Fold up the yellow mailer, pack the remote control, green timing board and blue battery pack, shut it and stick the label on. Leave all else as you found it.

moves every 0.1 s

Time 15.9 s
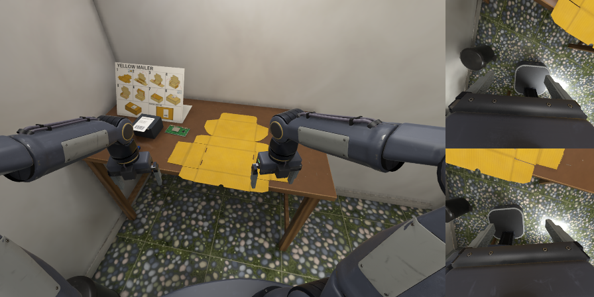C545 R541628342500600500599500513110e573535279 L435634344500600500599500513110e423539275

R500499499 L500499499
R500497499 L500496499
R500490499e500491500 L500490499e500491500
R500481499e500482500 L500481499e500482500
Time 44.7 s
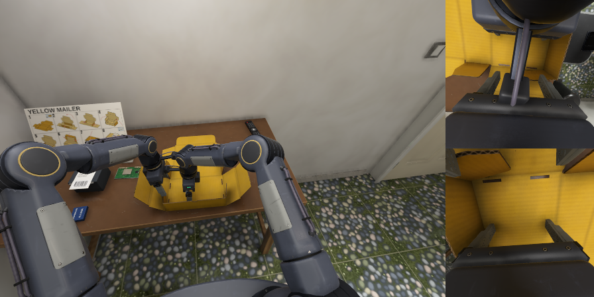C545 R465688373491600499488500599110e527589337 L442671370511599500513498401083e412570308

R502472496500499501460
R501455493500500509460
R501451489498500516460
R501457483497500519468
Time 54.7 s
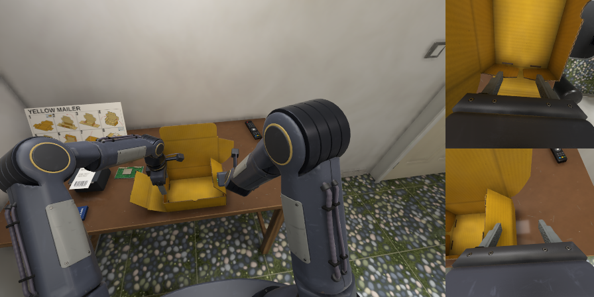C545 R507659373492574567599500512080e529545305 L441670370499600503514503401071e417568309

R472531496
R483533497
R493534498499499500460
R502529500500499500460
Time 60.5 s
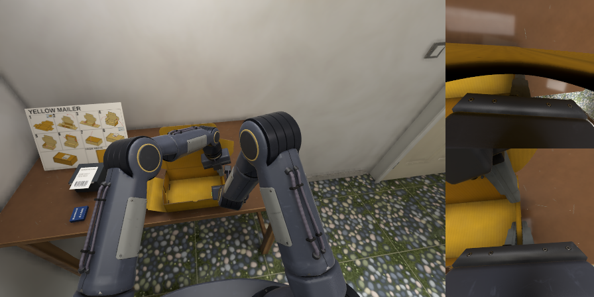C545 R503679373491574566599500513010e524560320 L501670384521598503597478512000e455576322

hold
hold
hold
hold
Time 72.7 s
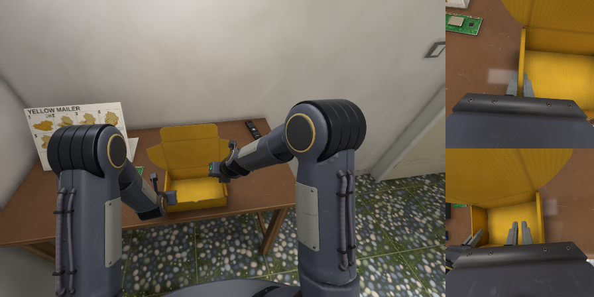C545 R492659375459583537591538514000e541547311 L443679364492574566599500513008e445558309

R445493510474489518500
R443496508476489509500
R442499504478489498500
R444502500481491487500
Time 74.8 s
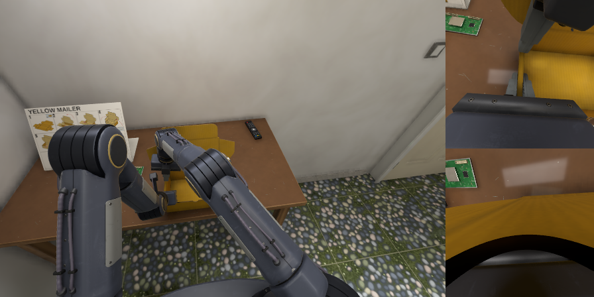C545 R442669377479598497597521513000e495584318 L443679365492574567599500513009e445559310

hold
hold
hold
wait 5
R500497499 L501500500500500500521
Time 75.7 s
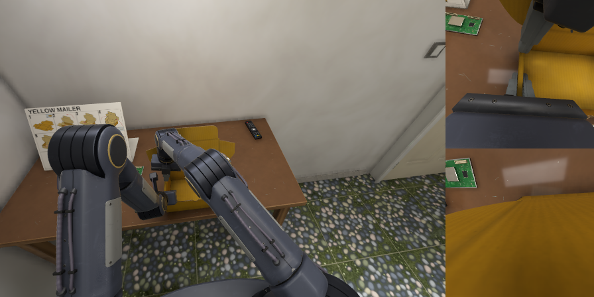C545 R442670377479598497597521513000e495585318 L443679365492574566599500513009e445559310

R502480498
R515467494
R532464489 L500497497
R549474488501500500500 L500482489
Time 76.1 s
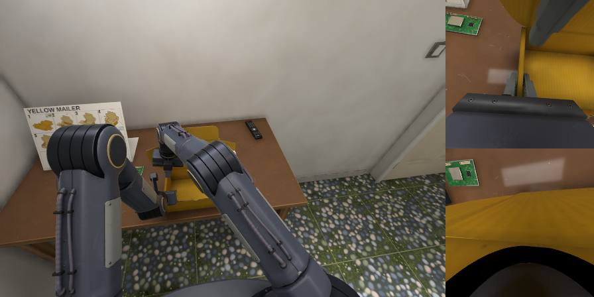C545 R448660374479598497597521513000e499573313 L443678364492574566599500512022e446558309

R558483490 L500465482
R564488492503499498500 L498454481
R566488492505498497540 L494454480499500499540
R563489491505497497540e529469486 L484471468493500494540
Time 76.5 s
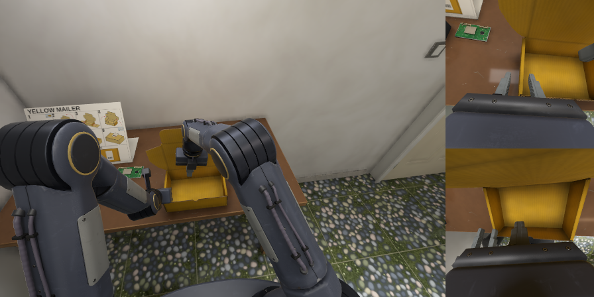C545 R472654370481598501597519515000e512556308 L442663357492575566599499512044e444544293

R564489492505497497540e529473486 L476487452486501488540
R561490493505497496540 L472489447479501487540
R561490493505497496540 L473480450474502490527
R563490493505497497540 L475470453470503494500e490486449
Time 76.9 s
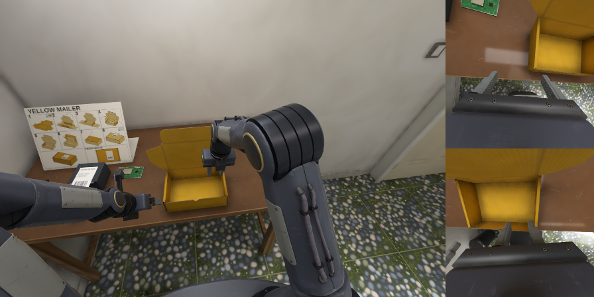C545 R498650368485599508597513520044e526545303 L432656338506589544598487513100e427536271

R564491493505498497536 L476465454469503499500
R564491494505498497500 L474461453470502505500
R564491494505497497500 L474461454474501509500
R565492495505497497500 L482473468483500508500
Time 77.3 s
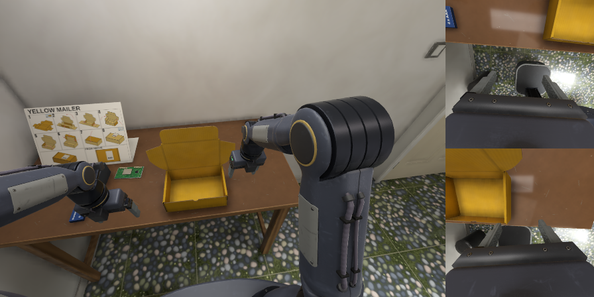C545 R523646365488598514597508525080e540539297 L421641319503600506599496513100e425533254

R564493496506498496500 L492489487
R565495498506498496500
R565495498505497497500
R564493498503498498500
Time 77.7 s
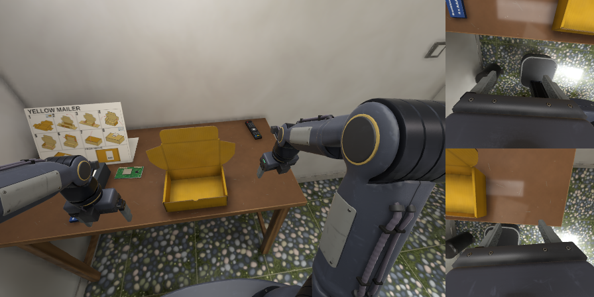C545 R549644365492597522596502529080e555536292 L419639316500600500599500514100e425533253

R561489498e524499492
R542491498501500499500 L500499499
hold
hold
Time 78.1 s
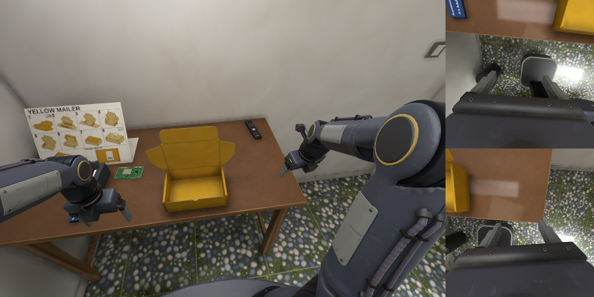C545 R566641364492597524595500530080e561536289 L419639316500600500599500514100e424533253

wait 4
L500500499
hold
hold
hold
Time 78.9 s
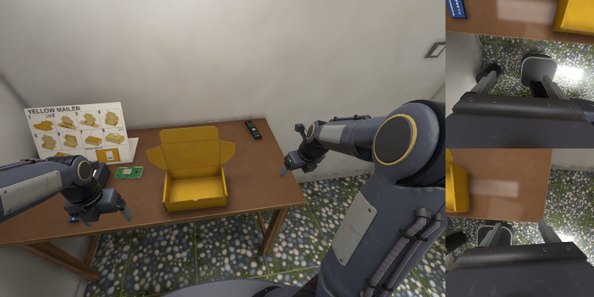C545 R566641364493597523596500530080e561536289 L419639316500600500599500514100e424533253

B503500500
B512501500
B527503500
B541505499
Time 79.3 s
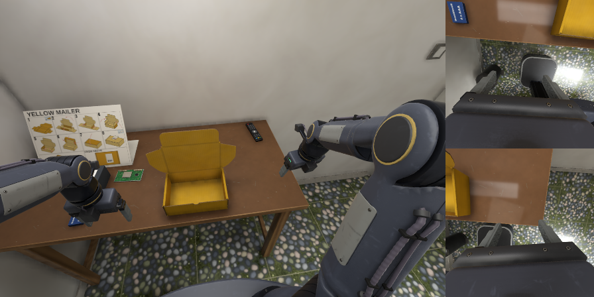C545 R566641365493597524596500530080e561536289 L419638317500600500599500514100e425533253

B553507499
B559507499
B562507499
R501499499 B561507499
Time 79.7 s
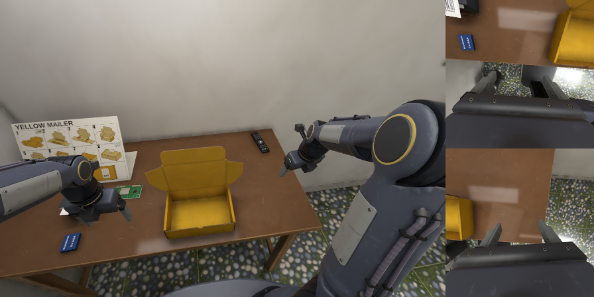C545 R566641364493597523596500530080e562536286 L419639316500600500599500514100e425533250

B553507499
B544505499
L501499496 B531504499
B516502500
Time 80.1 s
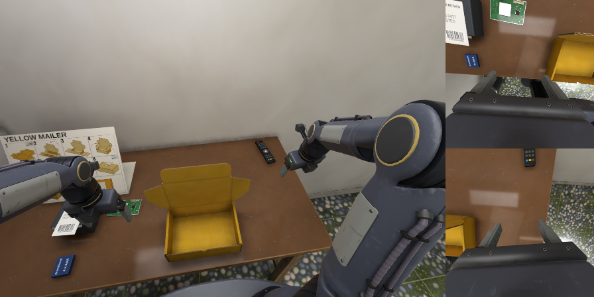C545 R566641363493597523596500529080e562536287 L419639315500600500599500514100e425533251

hold
hold
hold
hold
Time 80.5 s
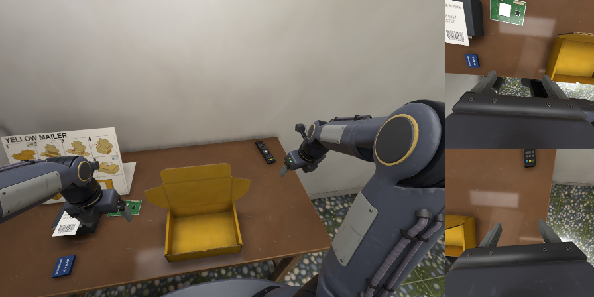C545 R566641364493597524596500530080e561536289 L419639316500600500599500514100e424533253

hold
hold
hold
R499508525
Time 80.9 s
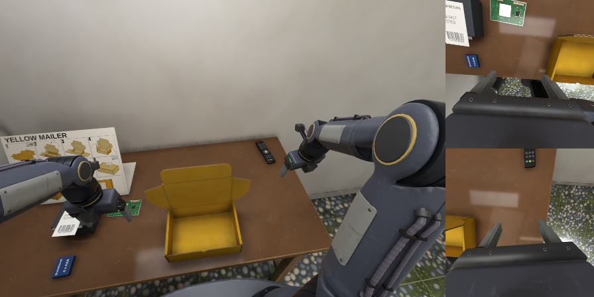C545 R566641365493597523596500529080e561536290 L419639316500600500599500514100e424533253

R497517551
R496523566
R496522565
R497521564
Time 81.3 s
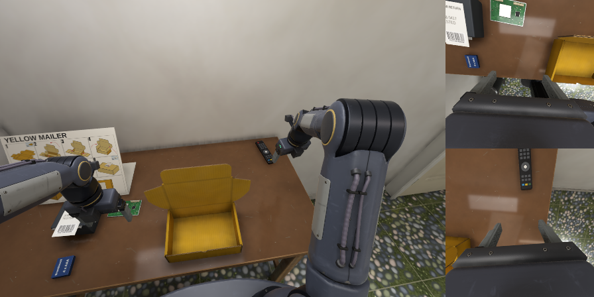C545 R565649388493597523596500530080e556547311 L419639316500600500599500514100e425533253

R497521564
R496522566
R496523563
R496532552
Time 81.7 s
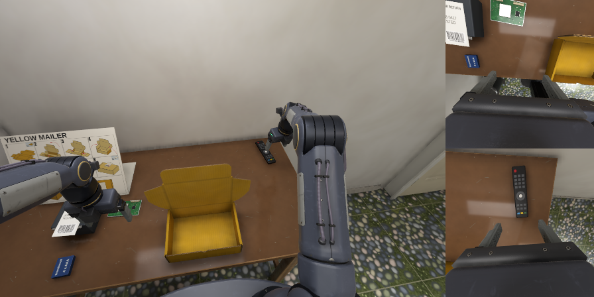C545 R563658414493597523596500530080e554569330 L419639316500600500599500514100e424533253

R496538537
R497530521
R499515510501501500500
R500504503
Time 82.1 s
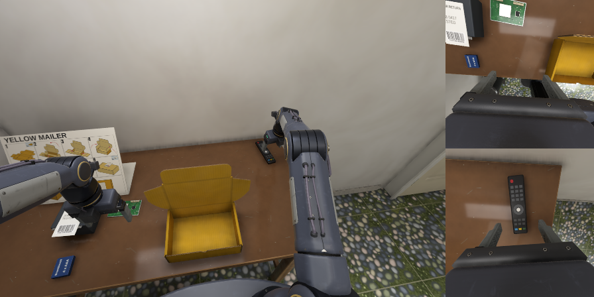C545 R562671425493597523596500529080e554586338 L419639316500600500599500514100e424533252

hold
R500500500
hold
hold
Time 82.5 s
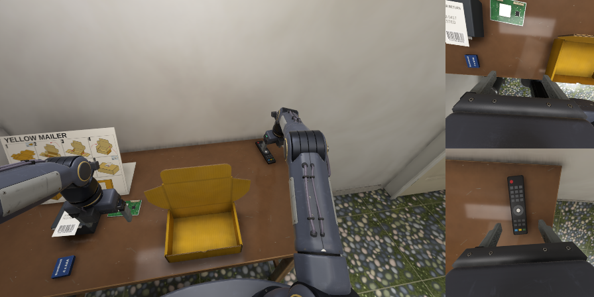C545 R562671425493597523596500529080e554586339 L419639316500600500599500514100e424533253

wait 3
R500498499
R500498498
hold
hold
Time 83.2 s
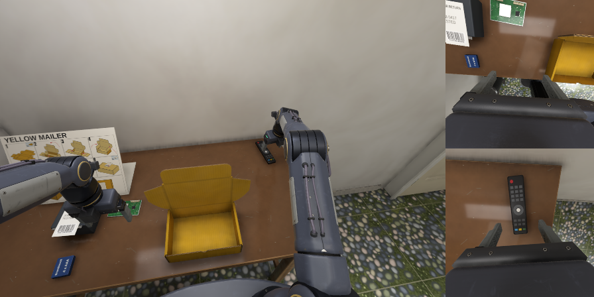C545 R562671425493597523596500529080e554586339 L419639316500600500599500514100e424533253

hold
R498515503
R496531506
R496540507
